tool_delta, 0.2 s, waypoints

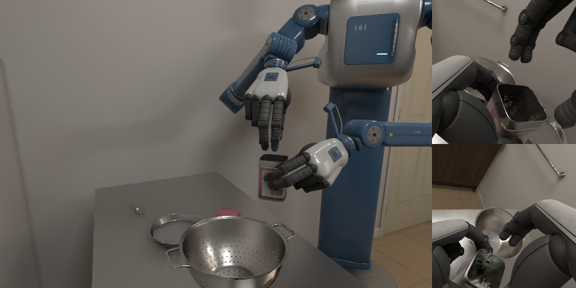R 159 157 750, 0 100 1, -39 0 -92, 98, tips 21 7 177, 34 126 178, 9 126 178, -14 57 93, -30 55 85. L 165 262 747, -78 53 33, 39 1 92, 66, tips 21 -22 177, 33 -110 177, 8 -109 178, -15 -61 79, -31 -59 72. Camera 1324, 0 22 97, 100 1 0

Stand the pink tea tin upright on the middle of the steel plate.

R499500511500500500499t500501500i500500500m500498500r500500500l500500500 L500500500500500500485t503445483i499524496m499534488r500500500l501500500
